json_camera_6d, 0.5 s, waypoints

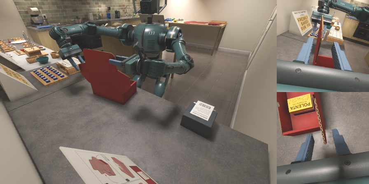R -339 -148 731, 49 83 26, -48 51 -71, 40. L -108 -150 578, -87 -27 40, 48 -51 71, 40. Base. Camera 480, -1 -82 -58
{"right": {"position": [-0.339, -0.148, 0.731], "rotation": [0.725, -0.227, -0.650, -0.480, 0.511, -0.713], "gripper": 0.040}, "left": {"position": [-0.108, -0.150, 0.578], "rotation": [-0.013, -0.814, -0.581, 0.484, -0.513, 0.708], "gripper": 0.040}, "base": [0.000, 0.000, 0.000]}

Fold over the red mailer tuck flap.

{"right": {"position": [-0.339, -0.146, 0.732], "rotation": [0.725, -0.228, -0.650, -0.481, 0.509, -0.714], "gripper": 0.002}, "left": {"position": [-0.109, -0.151, 0.579], "rotation": [-0.014, -0.814, -0.580, 0.480, -0.514, 0.710], "gripper": 0.002}, "base": [0.000, 0.000, 0.000]}
